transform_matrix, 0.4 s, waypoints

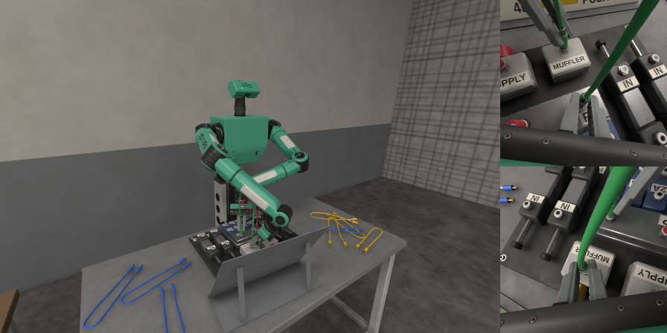R 602 -266 85, -55 -32 -78, -50 87 0, 12. L 488 -257 86, 55 -34 -77, -52 -86 1, 13. Base. Camera 1347 -788 706, -79 53 -29, 56 83 1
right matrix: -0.675 -0.496 -0.546 0.602 -0.383 0.868 -0.316 -0.266 0.631 -0.004 -0.776 0.085; gripper: 0.012
left matrix: 0.658 -0.517 0.547 0.488 -0.394 -0.856 -0.335 -0.257 0.642 0.006 -0.767 0.086; gripper: 0.013
base: 0.000 0.000 0.000

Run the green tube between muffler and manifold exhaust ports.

right matrix: -0.670 -0.503 -0.547 0.601 -0.398 0.864 -0.307 -0.267 0.627 0.012 -0.779 0.073; gripper: 0.000
left matrix: 0.660 -0.517 0.544 0.488 -0.395 -0.856 -0.334 -0.257 0.639 0.005 -0.769 0.073; gripper: 0.000
